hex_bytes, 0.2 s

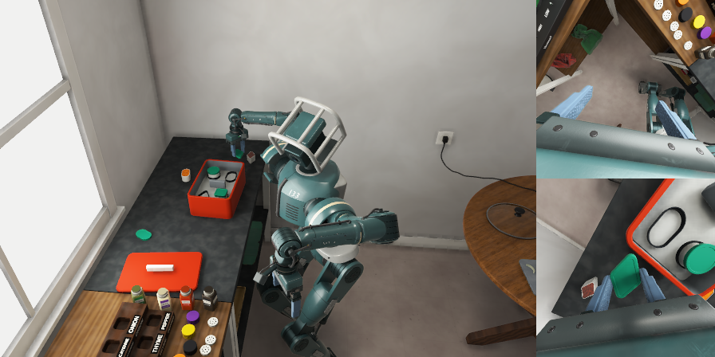R -181 1202 1920, 0 100 -1, -75 0 -67, 47. L 27 983 804, 0 100 0, -39 0 92, 110. Base. Camera 1351, -1 58 81, 100 2 0

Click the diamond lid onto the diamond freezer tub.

6C25698107EC81295FA89800800800800800800000800800800
